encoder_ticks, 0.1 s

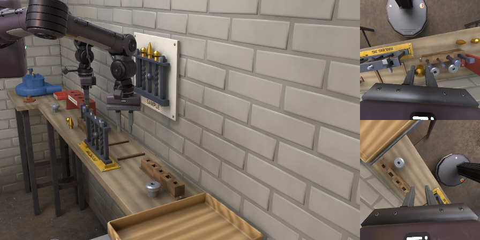R joints 114 66 -128 109 -71 4 61, 431 -340 1040, 0 1 -100, -94 35 0, 26. L joints 93 44 -109 121 -75 -6 160, 374 157 1014, -1 1 -100, 10 100 0, 25. Torso joints 869. Base. Camera 160 -1477 1458, 37 88 -31, 93 -38 3
3347,2798,586,3286,1237,2097,2742,26,3109,2552,811,3422,1196,1977,3866,25,869,0,0,2048

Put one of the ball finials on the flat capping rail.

3348,2798,586,3287,1236,2097,2742,26,3156,2431,803,3380,1210,2034,3944,0,868,0,0,2048
